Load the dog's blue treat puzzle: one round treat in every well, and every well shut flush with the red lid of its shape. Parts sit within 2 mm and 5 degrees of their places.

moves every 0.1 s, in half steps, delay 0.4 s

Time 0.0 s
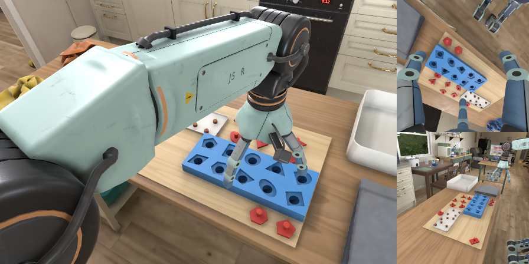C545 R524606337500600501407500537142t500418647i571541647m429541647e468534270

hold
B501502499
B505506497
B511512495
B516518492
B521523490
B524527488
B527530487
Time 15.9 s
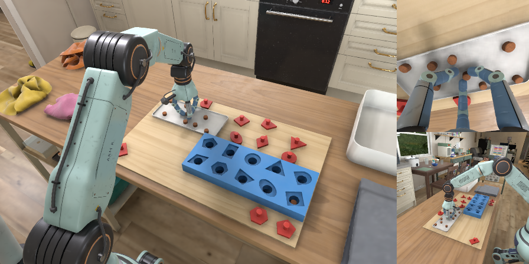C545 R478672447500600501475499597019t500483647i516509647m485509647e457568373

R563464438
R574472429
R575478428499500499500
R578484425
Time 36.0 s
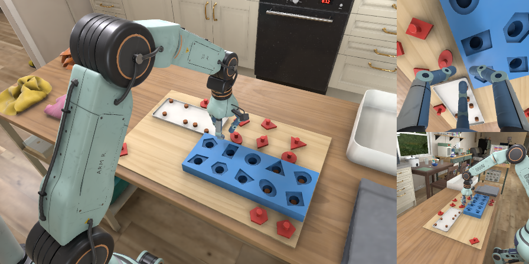C545 R508660412502600500402502479030t500477646i519511646m480511646e464551351

R436512560501468501500
R446512548501472501500
R463512533501478501500
R475512523501486501500
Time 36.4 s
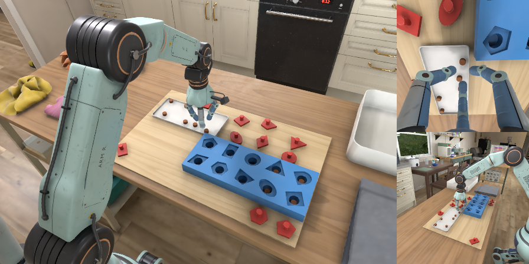C545 R490661428501600500414501449030t500477646i519511646m480511646e459554359

R487508512501494501500
hold
hold
hold
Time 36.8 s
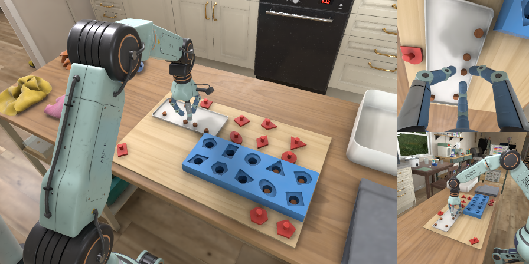C545 R478664438500600501427501431030t500477646i519511646m480511646e456559365

hold
R501516501
R503532500
R501534499
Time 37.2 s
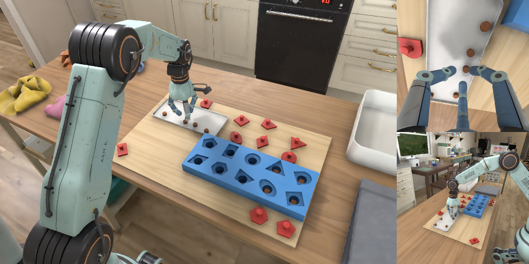C545 R476665440500600501429501429030t500477646i519511646m480511646e455559366

R500522500
R500510500
R500504500
hold
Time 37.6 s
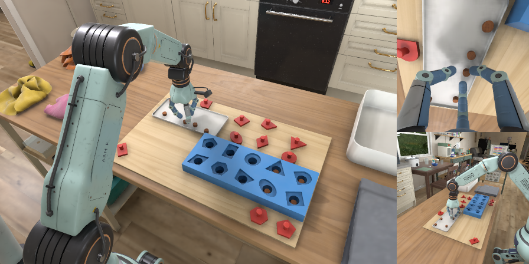C545 R477669440500600501429500429030t500477646i519511646m480511646e456561368

hold
R500502500t500505500i496498500m504498500
hold
R500502500t500505500i496498500m504498500
Rt500504500i496498500m504498500
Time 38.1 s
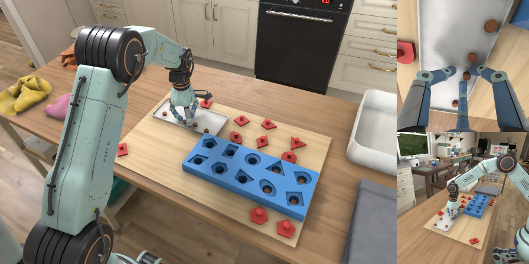C545 R477672440500600501429501429030t500477646i519511646m480511646e456562369

Rt500501500i499499500m501499500
R501496499
R505480490
R513464478t500501499i498499499m502499499
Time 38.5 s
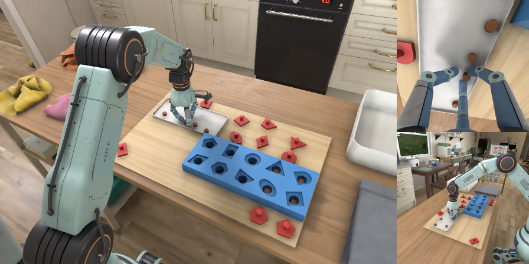C545 R477672440500600501429501429020t500482647i516509646m484509646e456562369

R530456452500504500500
R548458428500508500500t500501500
R556468415500512500500m501500500
R558478411499518499500
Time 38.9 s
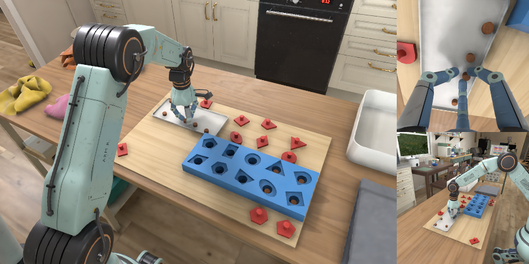C545 R478669439500600501429501429019t500483646i515509647m484509647e456561368

R559484407500522497500
R559488407500522497500i499500500
R559492407499524499500
R561498409499524499500
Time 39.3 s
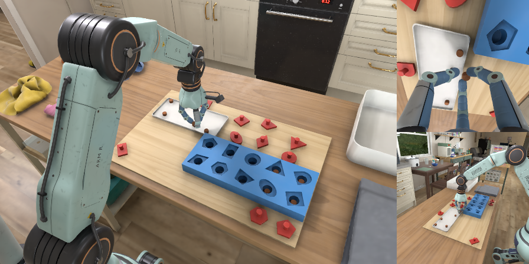C545 R488661423500600502424501435018t500484646i515508646m484508646e458552357

R561500409500524497500
R558502408500524497500
R558506408499522499500
R558510411499522499500
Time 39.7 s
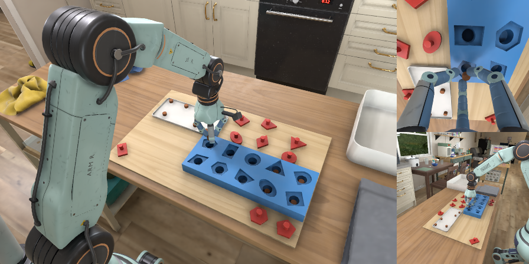C545 R501659403502600503414503449018t500484646i515508646m484508647e459545345

R548512425500518497500
R540512440499514496500
R530514455497512497500
R520516471499508499500
